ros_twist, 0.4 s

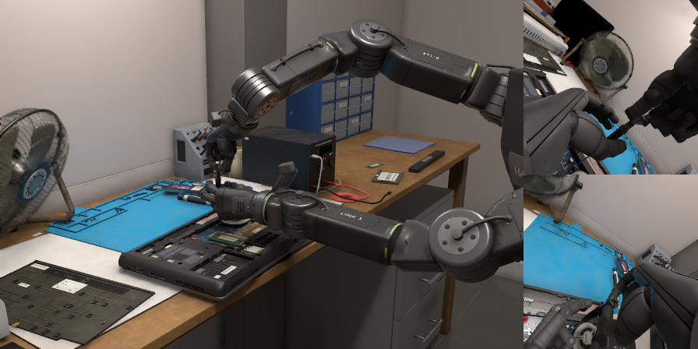R 663 -248 135, 6 -2 -100, 44 -90 4, 2, tips 15 28 89, 15 48 91, 5 38 53, -9 36 47, -18 35 43. L 662 -235 110, 23 -97 0, -97 -23 0, 23, tips 13 -22 105, 20 -57 106, 5 -57 105, -8 -34 55, -18 -33 50. Camera 730 846 450, -14 -95 -28, -99 14 0

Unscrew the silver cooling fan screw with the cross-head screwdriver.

right_twist: {linear: {x: 0.001, y: 0.003, z: -0.002}, angular: {x: -0.02, y: 0.03, z: 0.96}}
right_gripper: {position: 0.000}
right_thumb: {thumb_x: -0.002, thumb_y: -0.002, thumb_z: 0.003}
right_index: {index_x: 0.000, index_y: 0.000, index_z: 0.000}
right_middle: {middle_x: 0.000, middle_y: 0.000, middle_z: 0.000}
right_ring: {ring_x: 0.000, ring_y: 0.000, ring_z: 0.000}
right_little: {little_x: 0.000, little_y: 0.000, little_z: 0.000}
left_twist: {linear: {x: -0.001, y: 0.000, z: 0.001}, angular: {x: 0.00, y: 0.00, z: 0.00}}
left_gripper: {position: 0.023}
left_thumb: {thumb_x: 0.000, thumb_y: 0.000, thumb_z: 0.000}
left_index: {index_x: 0.000, index_y: 0.000, index_z: 0.000}
left_middle: {middle_x: 0.000, middle_y: 0.000, middle_z: 0.000}
left_ring: {ring_x: 0.000, ring_y: 0.000, ring_z: 0.000}
left_little: {little_x: 0.000, little_y: 0.000, little_z: 0.000}
